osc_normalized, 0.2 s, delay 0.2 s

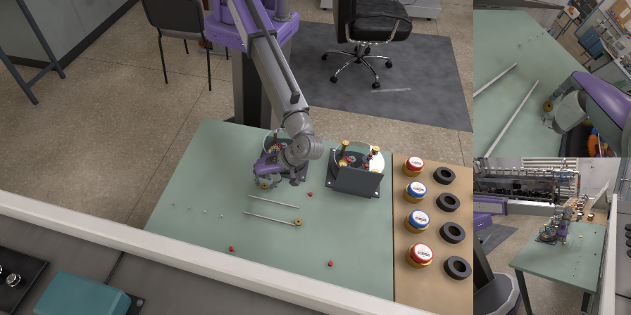R 604 462 17, 0 0 -100, 27 -96 0, 14, tips 15 24 121, 15 71 123, 6 36 87, -9 31 78, -19 32 70. Base. Camera 1114 718 852, -52 -37 -77, -54 84 -4

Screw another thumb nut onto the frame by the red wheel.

[0.002, 0.000, 0.006, 0.000, 0.000, 0.000, 0.69, 0.005, -0.008, 0.006, 0.000, 0.000, 0.000, 0.000, 0.000, 0.000, 0.000, 0.000, 0.000, 0.000, 0.000, 0.000, 0.000, 0.000, 0.000]
